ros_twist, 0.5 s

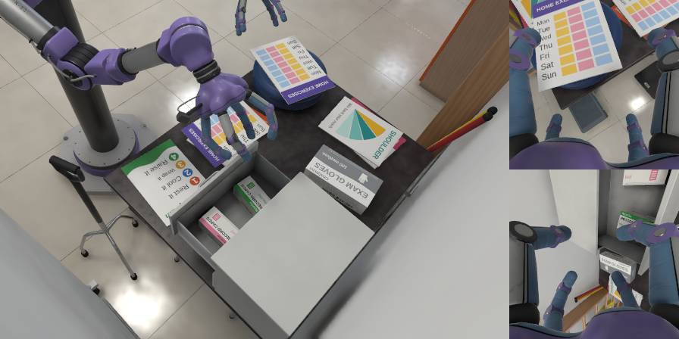R 853 -373 1146, 67 -29 -69, -16 84 -51, 101, tips 0 -60 178, 60 0 179, 0 60 179, -60 0 179. L 672 325 897, 52 -54 -67, -36 -84 40, 195, tips 0 110 179, 110 0 179, 0 -110 179, -110 0 179. Camera 973 -899 1949, -9 50 -86, 94 33 10

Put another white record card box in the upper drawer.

right_twist: {linear: {x: -0.035, y: 0.014, z: 0.018}, angular: {x: -0.05, y: -0.09, z: 0.00}}
right_gripper: {position: 0.102}
right_thumb: {thumb_x: 0.000, thumb_y: 0.000, thumb_z: 0.000}
right_index: {index_x: 0.000, index_y: 0.000, index_z: 0.000}
right_middle: {middle_x: 0.000, middle_y: 0.000, middle_z: 0.000}
right_ring: {ring_x: 0.000, ring_y: 0.000, ring_z: 0.000}
left_twist: {linear: {x: 0.000, y: 0.000, z: 0.000}, angular: {x: 0.00, y: 0.00, z: 0.00}}
left_gripper: {position: 0.195}
left_thumb: {thumb_x: 0.000, thumb_y: 0.000, thumb_z: 0.000}
left_index: {index_x: 0.000, index_y: 0.000, index_z: 0.000}
left_middle: {middle_x: 0.000, middle_y: 0.000, middle_z: 0.000}
left_ring: {ring_x: 0.000, ring_y: 0.000, ring_z: 0.000}
